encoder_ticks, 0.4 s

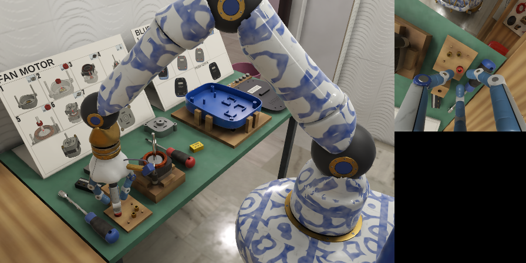R joints -10 36 10 103 -9 42 -51, 506 143 59, 0 0 -100, 26 97 0, 28, tips 0 -22 147, 19 11 147, -19 11 146. Torso joints 514. Base. Camera 81 585 682, 35 -73 -58, -90 -44 1
1936,2457,2164,3216,1951,2527,1472,28,0,-22,147,19,11,147,-19,11,146,514,0,0,2048

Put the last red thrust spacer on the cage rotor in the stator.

1938,2457,2163,3217,1951,2523,1472,28,0,-22,147,19,11,147,-19,11,146,514,0,0,2048
